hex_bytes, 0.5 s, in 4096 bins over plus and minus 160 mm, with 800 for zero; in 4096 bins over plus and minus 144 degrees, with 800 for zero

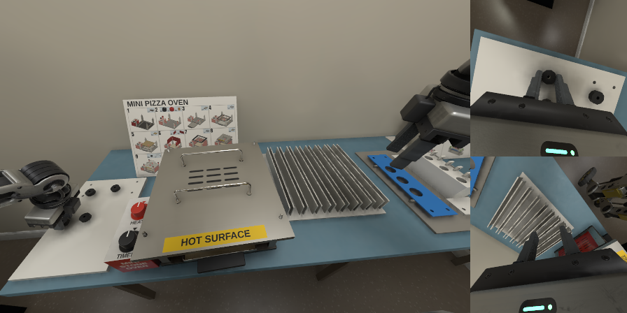R 337 214 245, -1 100 9, -46 7 -89, 43. L -522 463 223, -43 90 -5, -12 0 99, 26. Base. Head -8 42. Camera 1346, 0 67 74, 100 0 0

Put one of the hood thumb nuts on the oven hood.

8008008008008008009B97E98564977D97FF84DFF3800800800800800
